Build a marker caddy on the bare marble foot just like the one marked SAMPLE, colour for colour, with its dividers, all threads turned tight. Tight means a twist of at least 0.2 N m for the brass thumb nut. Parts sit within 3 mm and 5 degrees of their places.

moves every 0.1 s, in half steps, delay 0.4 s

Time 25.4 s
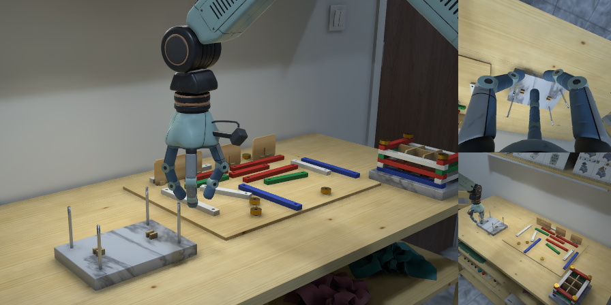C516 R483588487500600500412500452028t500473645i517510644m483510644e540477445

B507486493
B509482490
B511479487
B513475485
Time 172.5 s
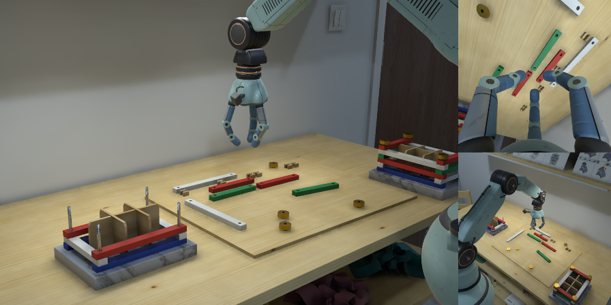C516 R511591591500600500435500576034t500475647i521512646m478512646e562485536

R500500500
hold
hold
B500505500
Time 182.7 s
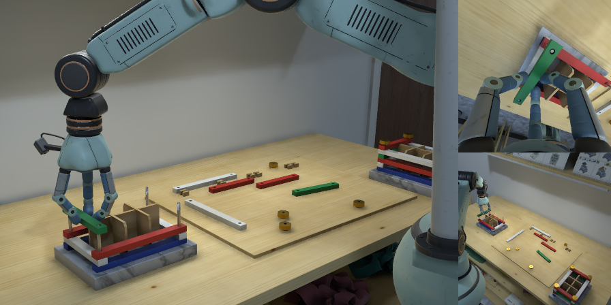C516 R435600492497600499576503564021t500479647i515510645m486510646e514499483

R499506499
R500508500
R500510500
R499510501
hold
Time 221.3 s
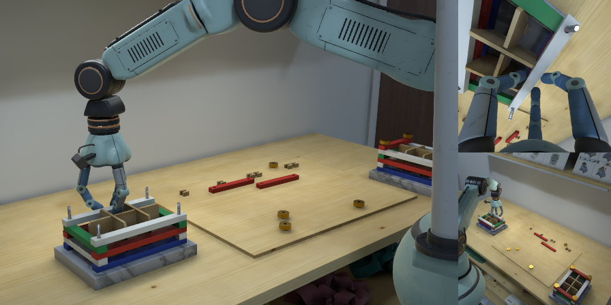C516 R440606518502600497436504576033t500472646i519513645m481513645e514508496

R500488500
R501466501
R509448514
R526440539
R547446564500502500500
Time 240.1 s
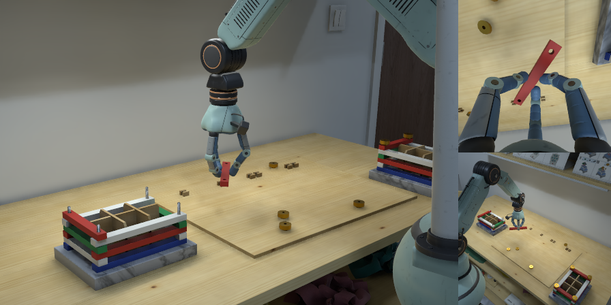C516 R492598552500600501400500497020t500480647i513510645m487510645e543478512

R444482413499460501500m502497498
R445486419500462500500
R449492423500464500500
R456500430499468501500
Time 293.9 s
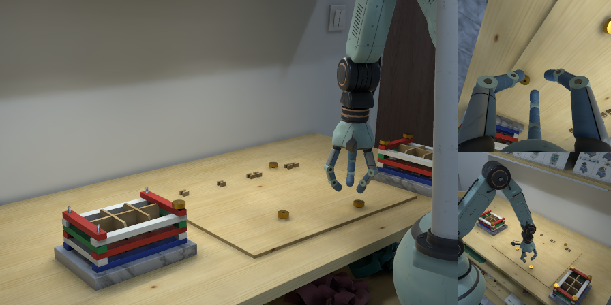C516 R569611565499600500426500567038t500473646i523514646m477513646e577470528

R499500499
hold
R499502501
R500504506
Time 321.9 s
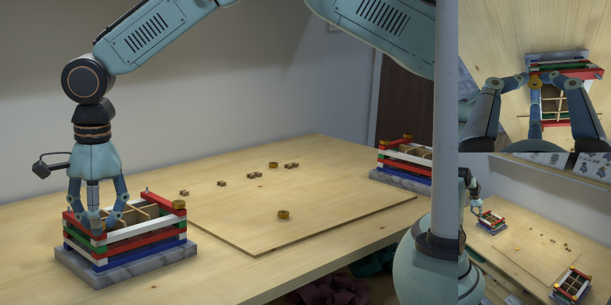C516 R442600481500600500502500600020t500482646i516510646m485510646e516493478

R500498500500612500500
R501498499500568500500t500509496i490493495m509491494
R501500499500526500500
Rt500508497i491495496m507492495
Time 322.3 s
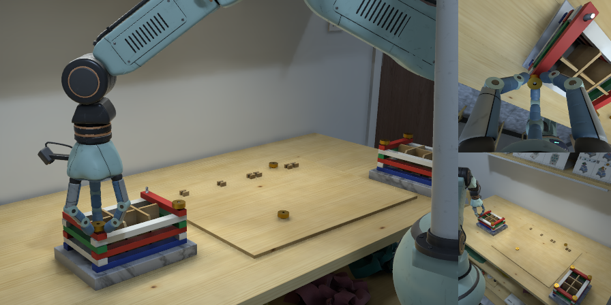C516 R442600481500600500578500562020t500482646i516509646m486510646e516493478

R500498500t500507497i492496496m505493496
R500498500500496500500t500505498i495497498m503495498
R500498500500488500500t500502499i498499499m502498499
R500496500500472500500t500499500i501500500m500501500
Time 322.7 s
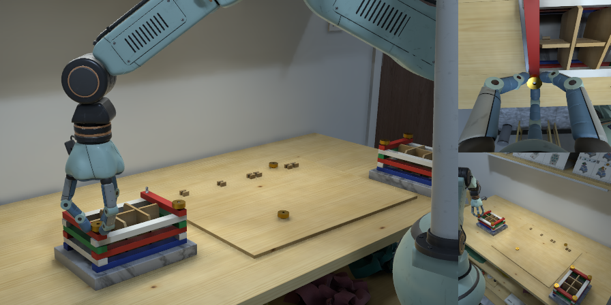C516 R442600481500600500599500513020t500481646i516508646m486510646e516493478

R500496500500436500500t500497500i503501500m498502500
R499496499500402500500t500496500i504501500m497503500
R500498500500386500500i503501500
R500500500500380500500
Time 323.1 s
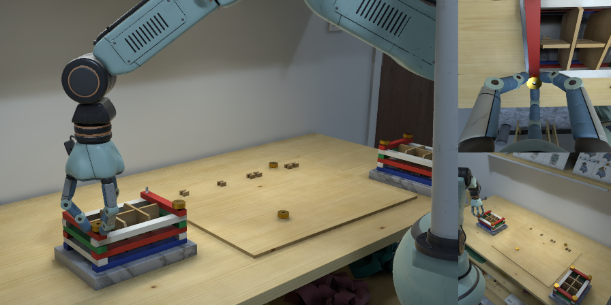C516 R442599481500600500599500517021t500481646i516509646m485509646e516493478

R500500500500380500500t500499500i501501500m498501500
R500500500499382499500t500499500i501501500m497500500
R500500500499382499500i501501500
R500500500500382500500
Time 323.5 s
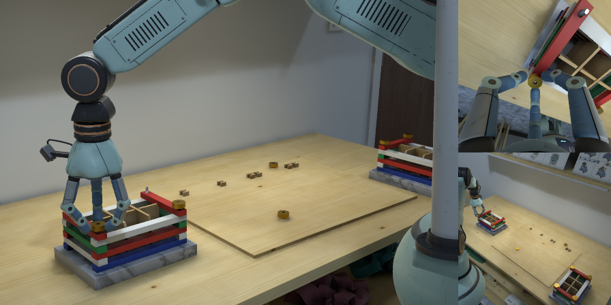C516 R442599481500600500568500573029t500477647i520510646m482512646e517493477

R500500500500380500500i501501500
R500500500499382499500
R500500500499384499500
R500500500500382500500
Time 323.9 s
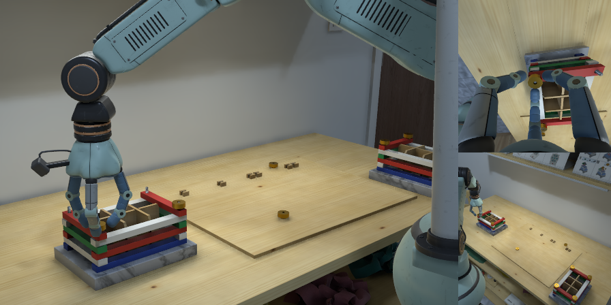C516 R442599481500600500485500599032t500476647i521511646m480512646e517493477

R500500500500382500500
R500500500500384500500
R500500500500380497500
R500500500500382497500
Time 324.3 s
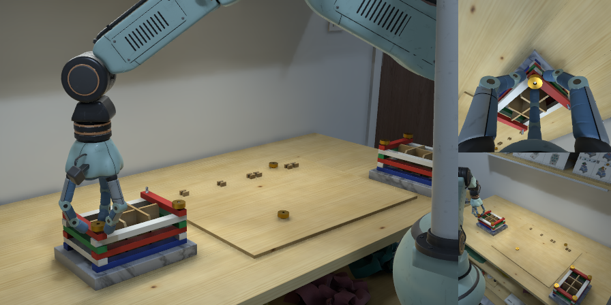C516 R442599481500600500413500550033t500475647i522512646m479512646e517493478

R500500500500382500500
R500500500500382500500
R500500500499384499500
R500500500499380499500
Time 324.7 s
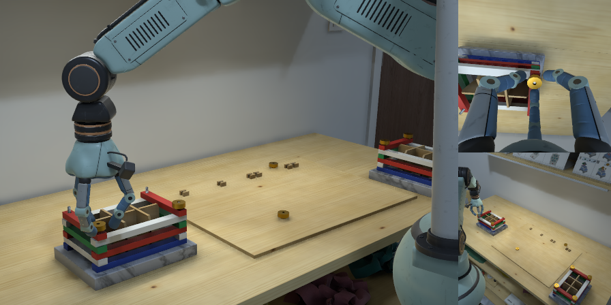C516 R442599481500600500407500463033t500475647i522512646m479512646e517493477

R500500500500380500500
R500500500500382500500
R500500500500382500500
R500500500500380500500
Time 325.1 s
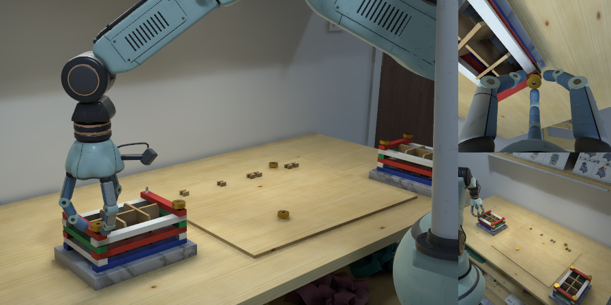C516 R442599481500600500482500402033t500475647i522512646m479512646e517493477

R500500500499382499500
R500500500499390499500
R500500500500432500500
R500500500500476500500
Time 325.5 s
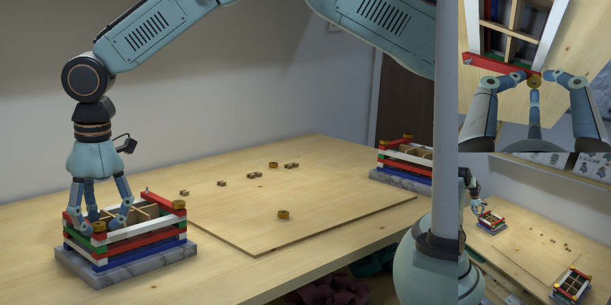C516 R442599481500600500566501425033t500475647i522512646m479512646e517493477

hold
hold
Rt500505500i495498500m503498500
R501500501500502500500i492496500
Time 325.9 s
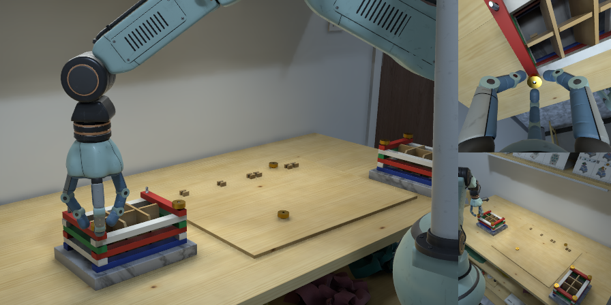C516 R442599481500600500598500479033t500475647i522512646m479512646e517493477

R501502501500506500500t500505500i496498500
R500502500500514500500t500505500i496498500m503498500
R500502500500528500500t500500499i500499500m503498501
R500500500500564500500i500499500m503498500
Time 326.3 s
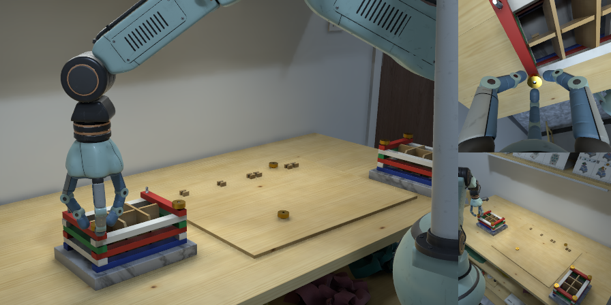C516 R442599481500600500598500479030t500477647i520512646m480512646e517493477

R500500500501600501500t500502499i499499499m501500500
R500500500501616501500t500507498i494498497m504498497
R500500500500618500500t500511497i489495495m508494495
R500500500500620500500t500512496i487494494m511492494
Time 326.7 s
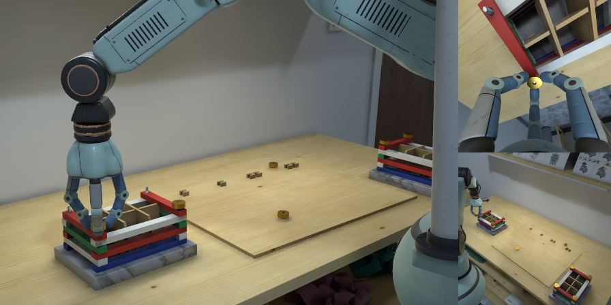C516 R442599481500600500592500462024t500480647i517509647m483510647e517493478

R500500500500620500500
R501500499500618500500t500510496
R500500500500616500500
R500500500500618500500m511492494
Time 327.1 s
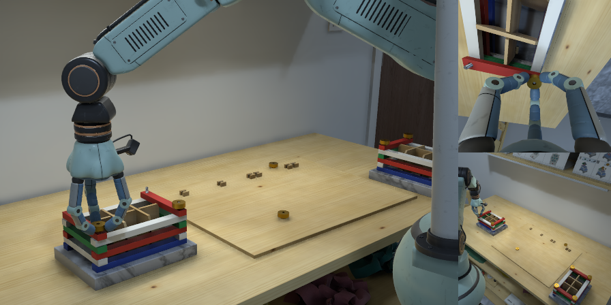C516 R442599481500600500531500405021t500482646i516509646m484510646e517493478

R500500500500616500500
R500500500501618501500
R500500500501618501500
R500500500500618500500
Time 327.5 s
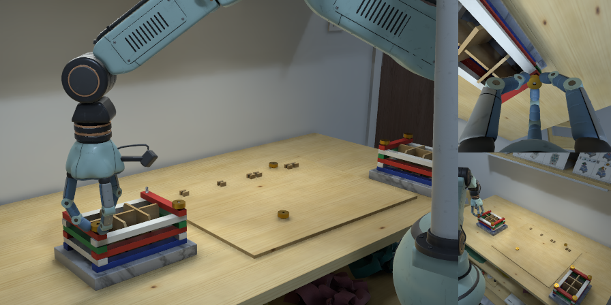C516 R442599481500600500436500423020t500482647i515509646m484510646e517493478

R500500500500618500500
R500500500500618500500
R501500501500618500500
R501500501501618501500
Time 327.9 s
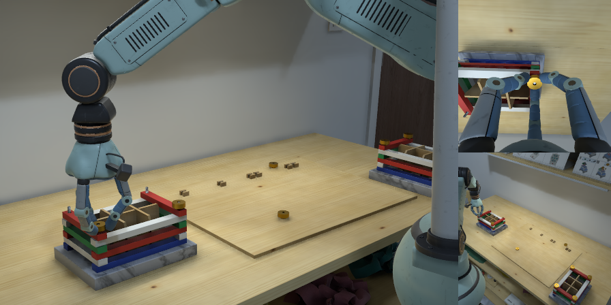C516 R442599481500600500400500491020t500482647i515509646m484510646e517493477

R501500501501616501500
R501500501500620500500
R501500501500618500500
R503500500501618501500
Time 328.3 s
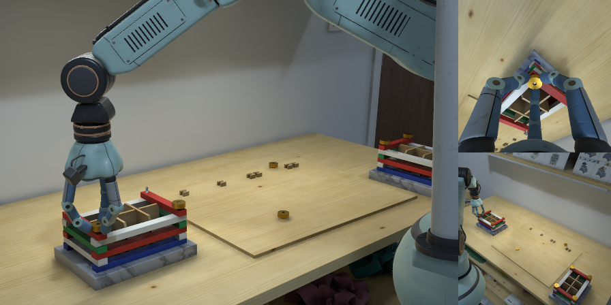C516 R442599481500600500430500571020t500482647i515509646m484510646e516493478

R503500500501616501500
R501500499500618500500i488495494m509491494
R500500500500618500500
R503500500501618499500
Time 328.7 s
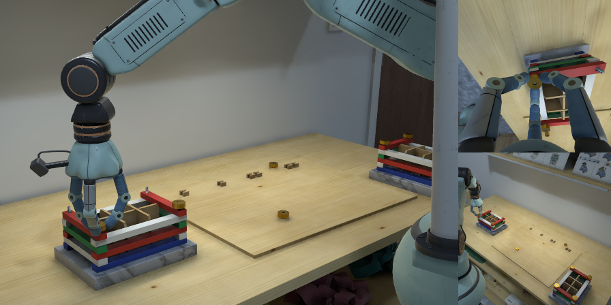C516 R442599481500600500523500597020t500482647i516509646m485510646e517493478

R503500500501610499500
R501500499500566500500
R501500499500522500500
hold
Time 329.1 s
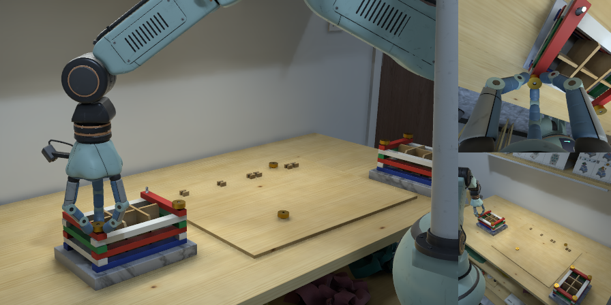C516 R442599481500600500585500552020t500482647i515509646m484509646e517493478

hold
R501500499500488500500t500508496i491496496m508494496
R501500499500470500500t500503499i497498499m503498499
R501500499500434500500t500499500i501500500m499501500
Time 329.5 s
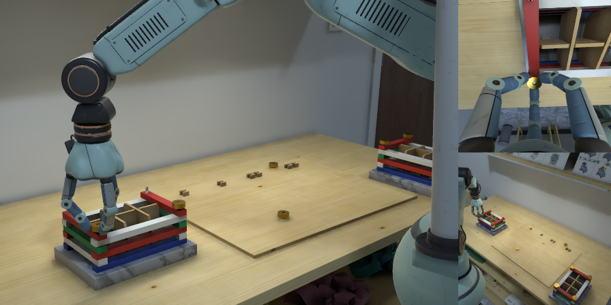C516 R442599481500600500599500513020t500482647i515509646m484509646e516493478

R501500499500400500500t500497500i503501500m498502500
R501500499499384499500t500495500i505502500m496503500
R501498499499382499500t500494499i506502500m495504500
R500500500500384500500i506502500m497502500
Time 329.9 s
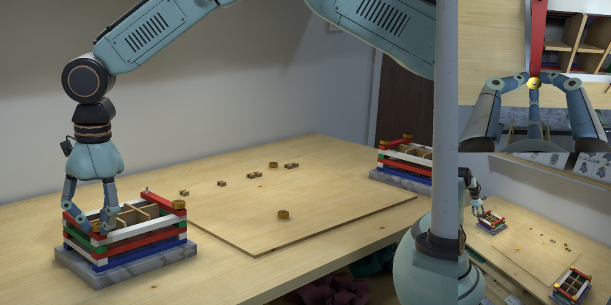C516 R442599482500600500596500530021t500481647i515510646m483509646e517493478

R500500500500382500500t500498500i502501501
R500500500499382499500
R499500499499382499500i499500500
R500500500500382500500m500500501
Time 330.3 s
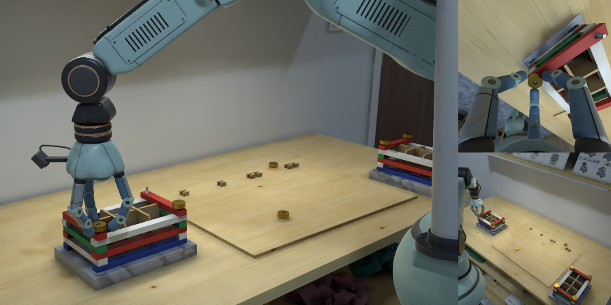C516 R442599481500600500529500596034t500475646i521512646m479512646e517493477

R500500500500382500500
R500500500499382499500
R500500500499384499500
R499500501499382499500
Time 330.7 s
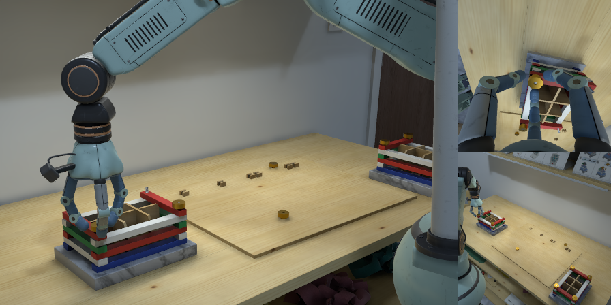C516 R442599481500600500453500588034t500475647i522513647m479512646e516493477

R500500500499382499500
R500500500500382500500
R500500500500382500500
R500500500499380499500
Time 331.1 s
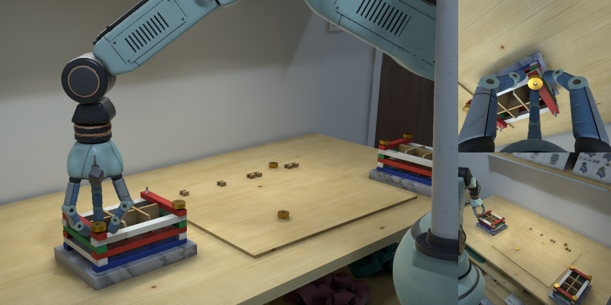C516 R442599481500600500402500519034t500475647i521513646m479512647e517493477

R500500500499382499500
R500500500500384500500
R500500500500380500500
R500500500499380499500
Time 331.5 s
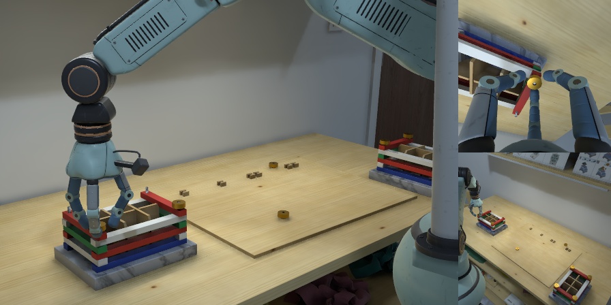C516 R442599481500600500433500426034t500475647i521513646m479512647e516493477

R500500500499382499500
R500500500500382500500
R500500500500382500500
R500500500500382500500
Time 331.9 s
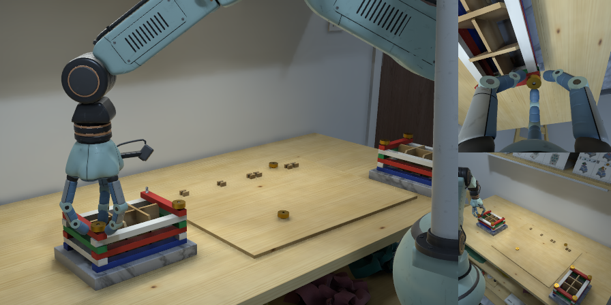C516 R442599481500600500515500401034t500475647i521513646m479512647e516493478

R500500500499392499500
R500500500499432499500
R500500500500476500500
hold
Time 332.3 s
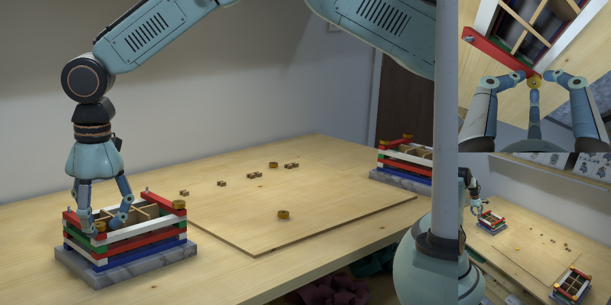C516 R442599481500600500581500441034t500475647i521513646m479512647e516493477

hold
Rt500506500i495497500m505497500
R500500500500504500500t500511500i491495500
R500502500500506500500t500506500m505497500
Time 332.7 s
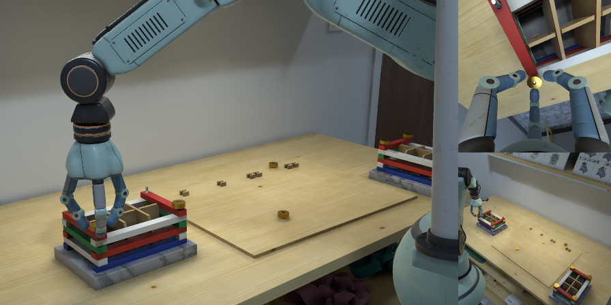C516 R442599481500600501598500479034t500475647i521513646m479512647e516493477

R500502500499514501500t500501500i496497500m506497500
R500502500499528501500t500505497i495497497m506497497
R500502500500562500500t500513494i486492492m514492492
R500502500500596500500t500520491i479489487m520488487
R500500500500610500500t500517492i482490489m516490490
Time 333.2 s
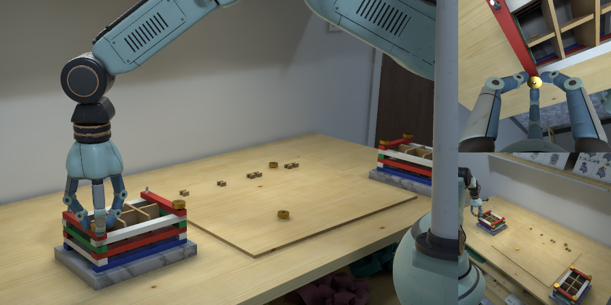C516 R442599481500600501597500477023t500481648i517510647m483510647e516493477

R500500500500612500500t500517492i480489488m518489489
R500500500500612500500t500519490i478487486m521487486
R501500499500612500500t500520490i477486485
R501500499500612500500
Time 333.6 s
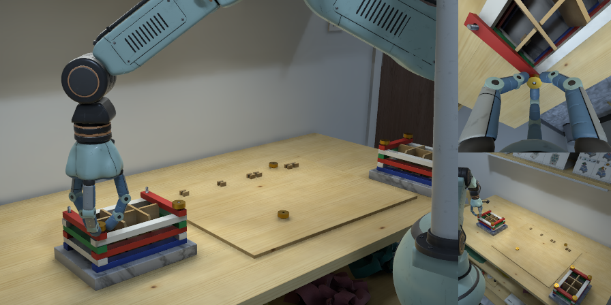C516 R442600481500600500570500429020t500482647i516509646m485509646e517493478

R500500500500612500500
R500500500500612500500
R501500499500614500500
R501500499500612500500
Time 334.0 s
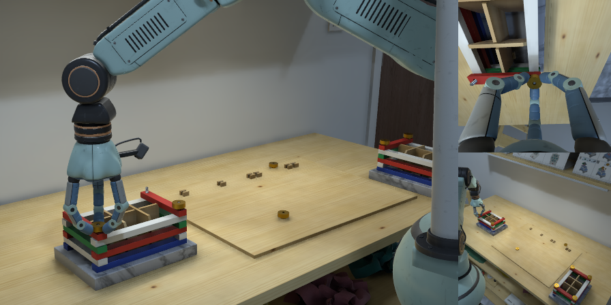C516 R442600481499600500492500400019t500482646i515509646m485509646e517493478

R501500499500610500500t500517491i480488487m520487487
R501500499499588499500t500519490i478486485m522486485
R501500499499562499500
R501500499500552500500
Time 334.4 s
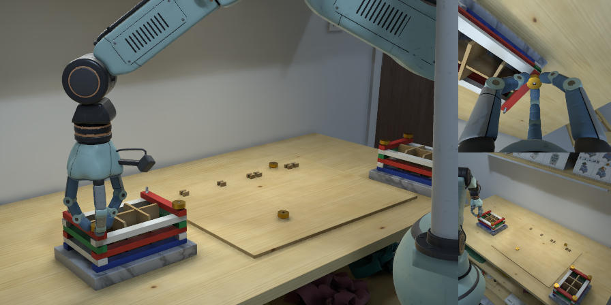C516 R442600481499600500427500432019t500482646i515509646m485509646e517493478

R501500499500550500500
R501500499500550500500
R501500499500550500500
R501500499500550500500
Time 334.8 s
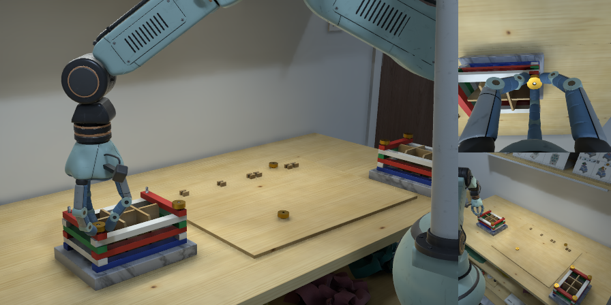C516 R442600481500600500400500492019t500482646i515509646m485509646e516493478

R501500499500550500500
R501500499500550500500
R501500499500550500500
R501500499500550500500
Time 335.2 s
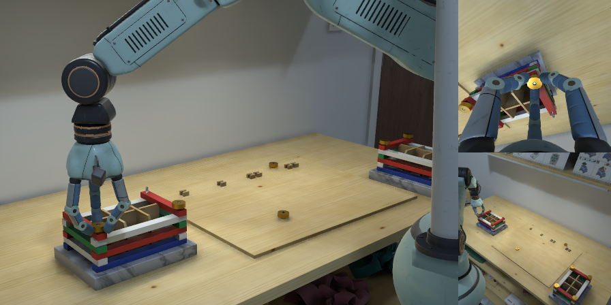C516 R442600481500600500404500530019t500482646i515509646m485509646e516493478

R501500499500550500500
R501500499500548500500
R501500499500550500500
R501500499500550500500m521485486
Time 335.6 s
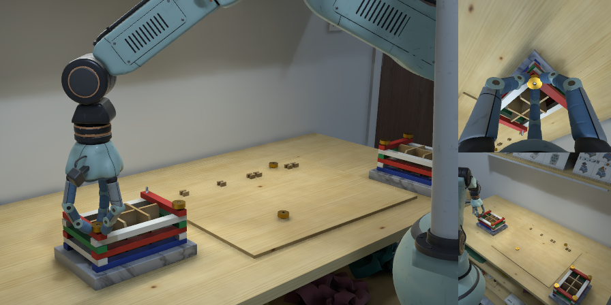C516 R442600481500600500422500563019t500482646i515509646m485509646e516493478

R501500499500548500500
R501500499500550500500
R501500499500550500500
R500500500500536500500i474491485m520483486
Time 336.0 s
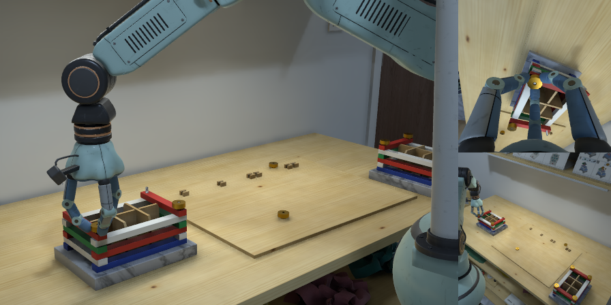C516 R442600481500600500452500587019t500483646i515509646m485509646e516493478

R500500500500524500500
R500500500500518500500i472495485m519482486
R500500500500492500500
Ri471497485m519481486
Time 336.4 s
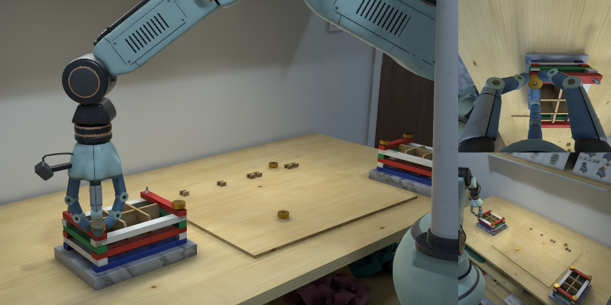C516 R442600481500600500490500599020t500483646i518504646m486511646e517493478

hold
hold
hold
R503500500500506500500
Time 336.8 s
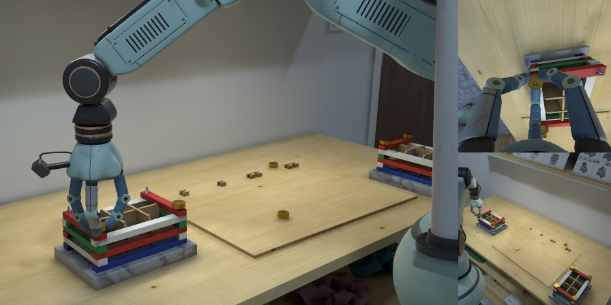C516 R442600481499600500494500600019t500483646i518504646m486510646e517493478

R503500500500516500500t501518491m522485485
R503500500500522500500
R503500500500524497500
R503500500500524497500
